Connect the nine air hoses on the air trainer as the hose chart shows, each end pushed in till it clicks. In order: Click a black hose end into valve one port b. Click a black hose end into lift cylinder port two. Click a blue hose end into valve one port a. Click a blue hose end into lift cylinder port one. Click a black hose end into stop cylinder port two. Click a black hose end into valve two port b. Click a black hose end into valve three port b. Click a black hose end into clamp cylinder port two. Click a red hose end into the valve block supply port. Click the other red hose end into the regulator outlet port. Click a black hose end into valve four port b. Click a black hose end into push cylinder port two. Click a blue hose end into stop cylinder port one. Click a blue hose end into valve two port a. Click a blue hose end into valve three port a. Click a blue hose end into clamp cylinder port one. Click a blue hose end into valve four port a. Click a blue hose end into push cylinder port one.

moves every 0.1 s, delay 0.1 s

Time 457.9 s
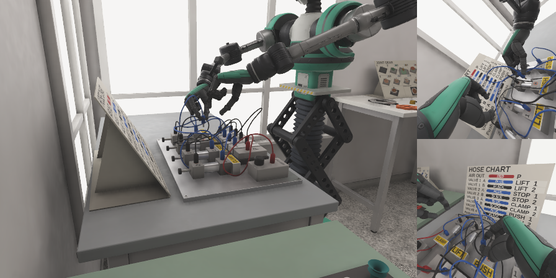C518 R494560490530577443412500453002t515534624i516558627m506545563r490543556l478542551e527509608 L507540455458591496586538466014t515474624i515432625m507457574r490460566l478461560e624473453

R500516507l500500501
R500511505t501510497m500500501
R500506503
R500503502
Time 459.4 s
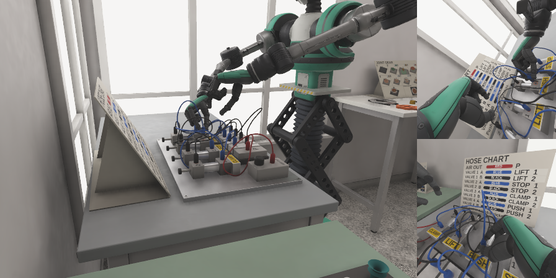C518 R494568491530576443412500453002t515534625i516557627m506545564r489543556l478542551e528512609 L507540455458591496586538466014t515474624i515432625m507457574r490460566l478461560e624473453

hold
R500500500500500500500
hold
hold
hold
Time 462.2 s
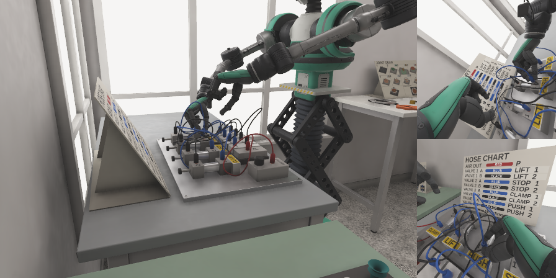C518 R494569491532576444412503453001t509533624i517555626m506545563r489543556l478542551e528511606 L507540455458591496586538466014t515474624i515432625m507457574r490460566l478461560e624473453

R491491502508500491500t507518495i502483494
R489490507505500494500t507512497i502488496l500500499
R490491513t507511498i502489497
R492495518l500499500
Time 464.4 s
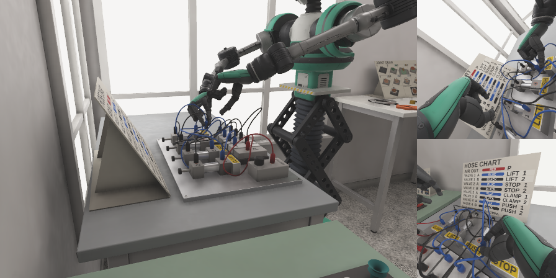C518 R497565500532573440412499453003t513532625i516555627m506545563r489543556l478541551e526513618 L507540456458591496586538466014t515474624i515432625m507457574r490460566l478461560e624473453

R500503481
R495503484t503515496i502486495
R491503490t503515496i502487496m500500501
R490502495500501501500
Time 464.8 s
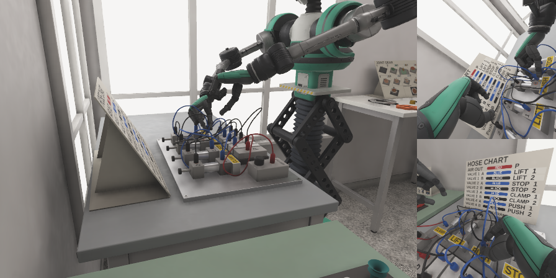C518 R497567492532573440412499452003t512532626i516555627m506545563r489543556l478542551e527512611 L507540455458591496586538466014t515474624i515432625m507457574r490460566l478461560e624473453

R492500498
R496500499r500500501
Rl500499501
hold
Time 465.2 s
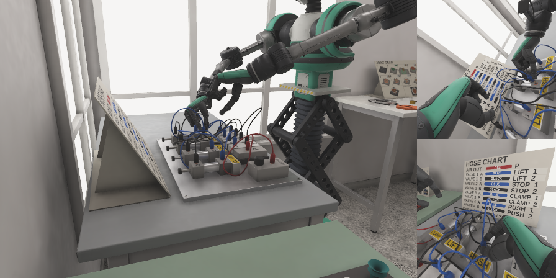C518 R494567491531573440412499453003t512532626i516555627m506545564r490543556l478542551e528512609 L507540455458591496586538466014t515474624i515432625m507457574r490460566l478461560e624473453

hold
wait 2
R499501501500500498500
R498502501500500496500
hold
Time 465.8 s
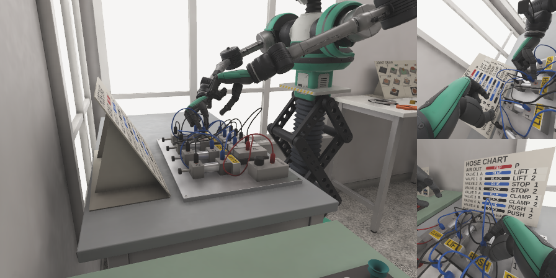C518 R494568491532573439412500453003t512532626i516555627m506545564r490543557l478541552e528512608 L507540455458591496586538466014t515474624i515432625m507457574r490460566l478461560e624473453

R500500500500500498500
hold
hold
hold
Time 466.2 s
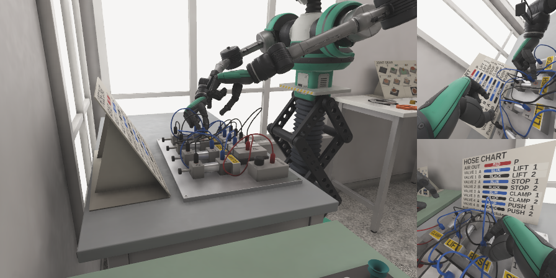C518 R494568491534572439412503453003t512532626i516555627m506545564r490543557l478541552e528511608 L507540455458591496586538466014t515474624i515432625m507457574r490460566l478461560e624473453

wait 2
R500502500
R500504500
R500504500
R500502500
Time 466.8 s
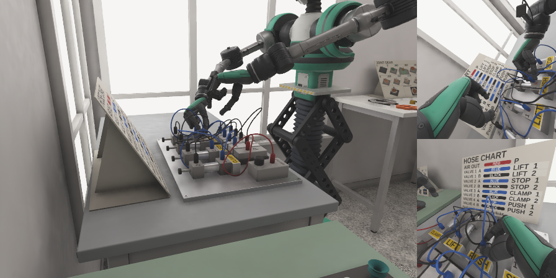C518 R494569491534572439412503453003t512532626i516555627m506545564r490543557l478541552e528512608 L507540455458591496586538466014t515474624i515432625m507457574r490460566l478461560e624473453

R500502500
R500502500
R500502500
Rt503516495i502485495r500500499
Rt504518495i503483494m500500499l501501499
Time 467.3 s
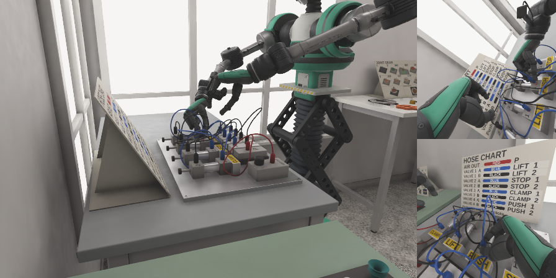C518 R493569491534572439412503453003t513532626i516555627m506545564r490543557l478541552e528512607 L507540455458591496586538466014t515474624i515432625m507457574r490460566l478461560e624473453

Rt504520494i503482493
Rt504522493i504480492r500501499
Rt504523492i504478491
Rt504524492
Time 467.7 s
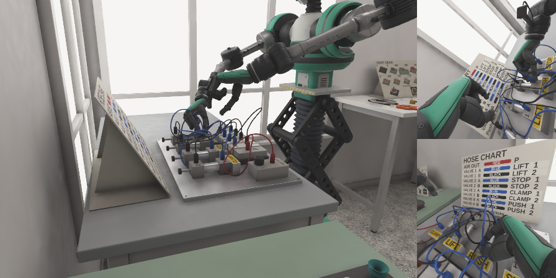C518 R493570491534572439412503453003t513532626i516555626m506545563r490543556l478542551e528512607 L507540455458591496586538466014t515474624i515432625m507457574r490460566l478461560e624473453

hold
Rt504527490i504475489
R500502500500500501500t505532487i505469485
R501502501t505533487i505469485
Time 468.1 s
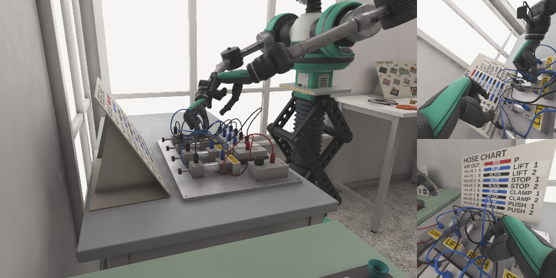C518 R494570491534572439412503453002t513533625i517555627m506545563r490543556l478542551e528512607 L507540455458591496586538466014t515474624i515432625m507457574r490460566l478461560e624473453

R501503501
Ri505468484
R500504500
R500505500
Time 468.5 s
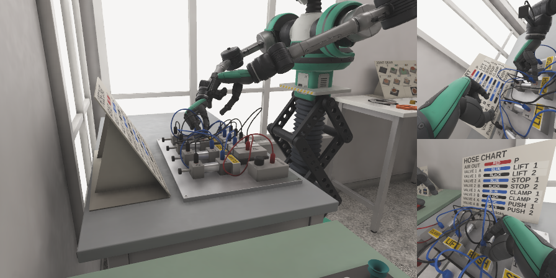C518 R494570491534572439412502453002t512533625i517554626m506545563r490543556l478542551e528512608 L507540455458591496586538466014t515474624i515432625m507457574r490460566l478461560e624473453

Rt506533486
R500506501
R500507501
R500508501
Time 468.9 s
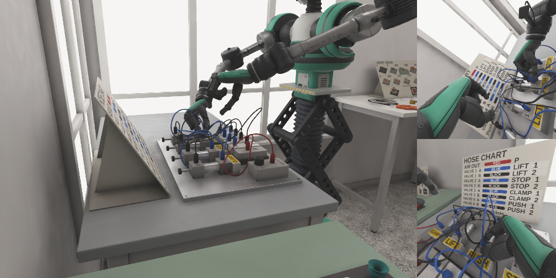C518 R494571492534572439412502453002t512533625i517554626m506545563r490543556l478542551e528513608 L507540455458591496586538466014t515474624i515432625m507457574r490460566l478461560e624473453

R500507500
hold
hold
hold
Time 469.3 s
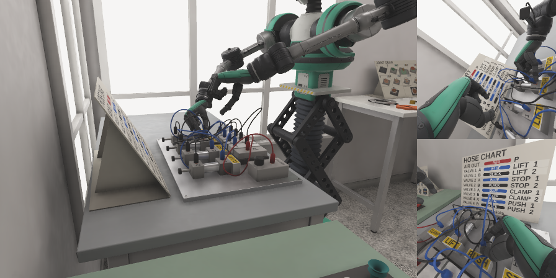C518 R494571491534572439412502453002t512533625i517554626m506545563r490543556l478542551e529513607 L508540456458591496586538466014t515474624i515432625m507457574r490460566l478461560e624473453

Rt506535485i506467483
R500507499
R500509499i506466483
R500512500
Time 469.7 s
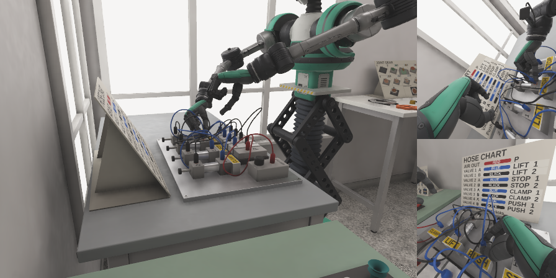C518 R494571491534572439412502453002t512533625i517554626m506545563r490543556l478542551e529513607 L508540456458591496586538466014t515474624i515432625m507457574r490460566l478461560e624473453

R500514501
R500515502
R501516502
R501514501
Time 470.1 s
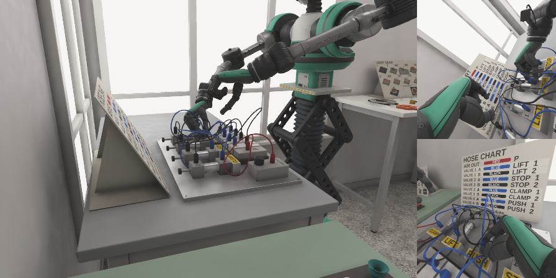C518 R494572491533571439412501453002t513533626i517554626m506545563r490543556l478542551e529514607 L508540456458591496586538466014t515474624i515432625m507457574r490460566l478461560e624473453

R501515502
R501516502
hold
hold
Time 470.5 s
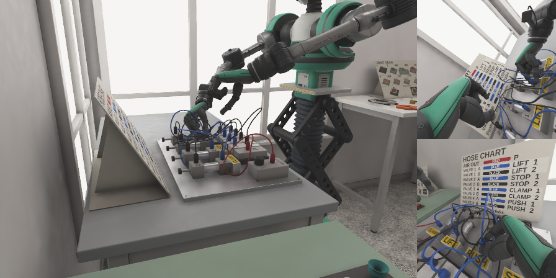C518 R493573492533571438412501453002t515533626i517554626m506545563r490543556l478542551e529514607 L508540456458591496586538466014t515474624i515432625m507457574r490460566l478461560e624473453

hold
R501509501
R501504501
R500500500
R500497501
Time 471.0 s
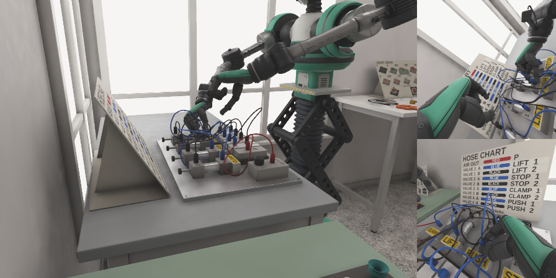C518 R493573492534572439412502453002t515533626i517554626m506545563r490543556l478542551e529513607 L507540455458591496586538466014t515474624i515432625m507457574r490460566l478461560e624473453

R500496501
hold
hold
R500498501t505534486i506468484
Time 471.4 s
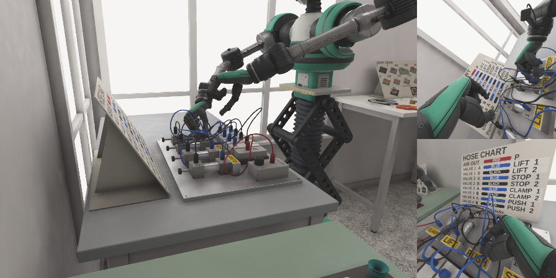C518 R494572491534572440412502453002t513533625i516554626m506545563r490543556l478542551e529513607 L507540455458591496586538466014t515474624i515432625m507457574r490460566l478461560e624473453

R500499501t504521492i503482492m500499504r500499502l500499501
Rt502503497i500503498m500500507r500498506l501498506
Rt502494499i499512499m500499510l501498505
R498495504t502493499i499513498r500499504l500499504
R496490508t501493500i499512499m500499504r500500502
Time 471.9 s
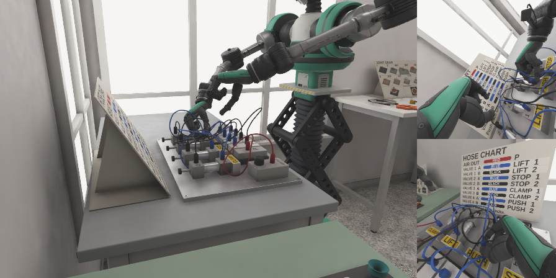C518 R493572492534572439412502453007t515530624i516561625m506544571r490541561l479540556e528513608 L507540455458591496586538466014t515474624i515432625m507457574r490460566l478461560e624473453

R494485512t500494500i499504500r500500502l500500502
R493480515t500497500i500500501m500500501r500500502
R490474520i500498501r500500502
R489469524t500501500r500500502l500500501
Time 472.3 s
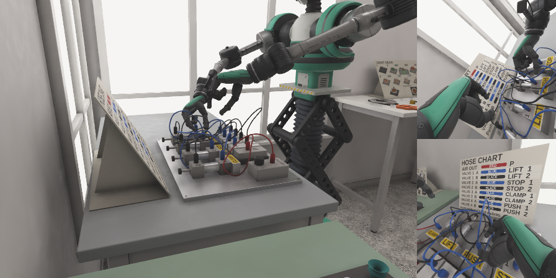C518 R490565497533572439412502453017t515524624i515569625m506544574r490541564l478540558e525509616 L507540455458591496586538466014t515474624i515432625m507457574r490460566l478461560e624473453

R487465526t500502501
R487464527r500499501l501500501
R488468524t500501500r500499501
R490474519
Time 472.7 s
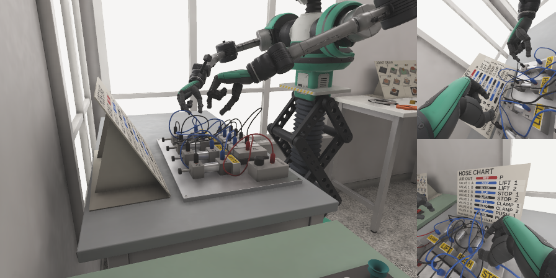C518 R485551508533572439411501454015t515526625i515568626m506544574r490541565l479540559e521502627 L507540455458591496586538466014t515474624i515432625m507457574r490460566l478461560e624473453

R493482513l500499501
R496487508
R498494504
hold
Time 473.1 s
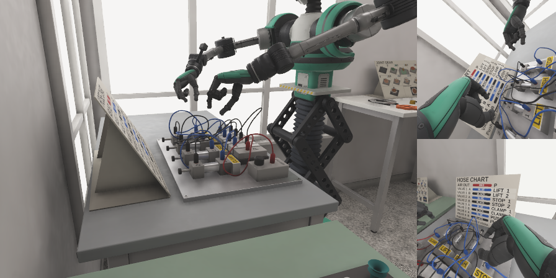C518 R483544513534572439412502453014t515526624i515568626m506544574r490540566l479539560e520500631 L507540455458591496586538466014t515474624i515432625m507457574r490460566l478461560e624473453

R500500501
hold
R500499501t500497500i500503500 L501498500t500504500i500497500
R498494504t500492500i500508500 L502492500t500509500i500491500
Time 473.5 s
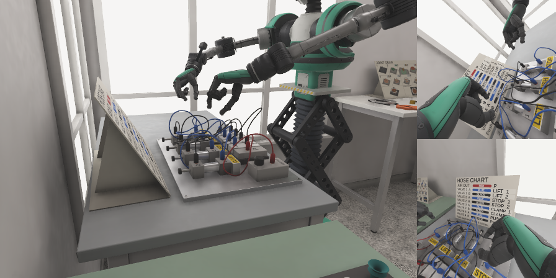C518 R482543513534572439412502453015t515525624i515568626m506544574r490540566l478539560e520500631 L507540455458591496586538466015t515474624i515432625m507457574r490460566l478461560e624473453

R496486509t500486500i500514500 L505485498t500514500i500486500e509497500
R492478518t500483500i500517500 L509476492t500517500i500483500e514494501
R490473526t500486500i500514500 L512472484t500514500i500487500e516496501
R487475537t500491500 L515474471i500492500
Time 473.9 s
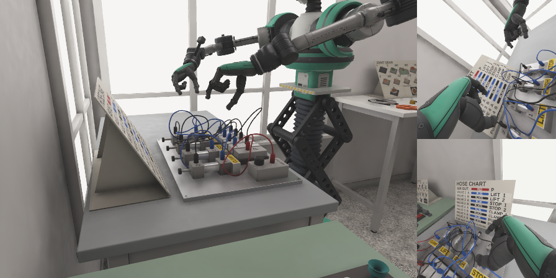C518 R479536520534572439412502453041t515508624i515586626m506544574r490540566l479539560e520496637 L511532452458591496586538466042t515492624i515414626m507457574r490460566l478461560e630471453

R485474544 L515477459
R484479547 L515483451
R485483547501499500500 L514487448
R485486547 L514490447
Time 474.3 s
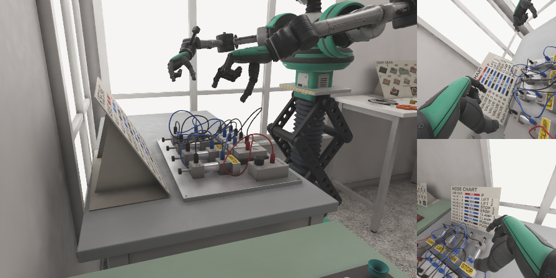C518 R473527538533572439412502453047t515504624i515589626m506544574r490540566l479539560e522494651 L517524433458591496586538466047t515496624i515411626m507457574r490460566l478461560e633474453

R486487546500500500500 L513491448
R488489542 L511492452
R490491536 L509494460
R492493525 L507496471
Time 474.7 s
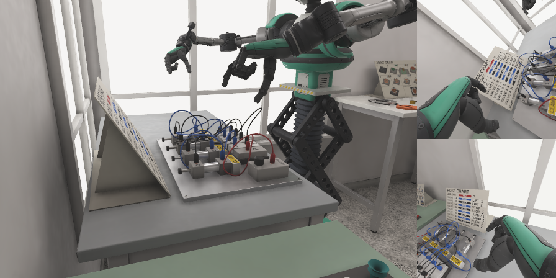C518 R468522556533572439412501453047t515504624i515589626m506544574r490540566l479539560e527493662 L522521413458591496586538465047t515496624i515411626m507457574r490460566l478461560e627472453

R495496516 L504497482
R498498508 L502499491
R499499503 L501499496
R499499501
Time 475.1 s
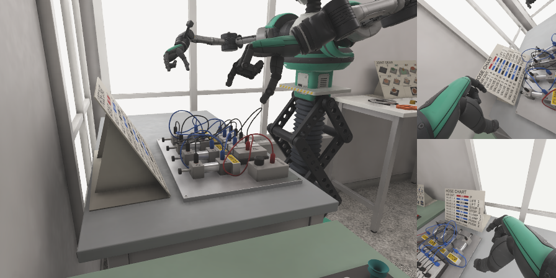C518 R467521560533572439412501453047t515504624i515589626m506544574r490540566l479539560e528493664 L523520408458591496586538466047t515496624i515411626m507457574r490460566l478461560e624472453

hold
L500500500
hold
hold
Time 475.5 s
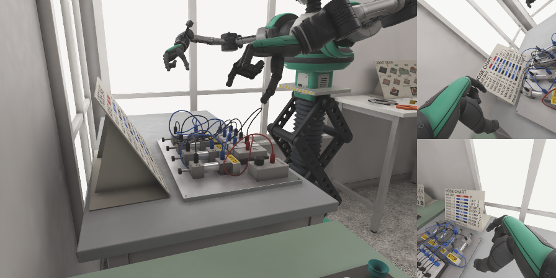C518 R467520560533572439412501453047t515504624i515589626m506544574r490540566l479539560e528493664 L523520408458591496586538466047t515496624i515411626m507457574r490460566l478461560e624472453

hold
hold
hold
hold
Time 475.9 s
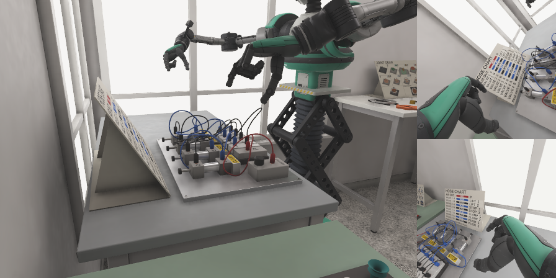C518 R467520560533572439412501453047t515504624i515589626m506544574r490540566l479539560e527493664 L523520408458591496586538466047t515496624i515411626m507457574r490460566l478461560e624472453

done
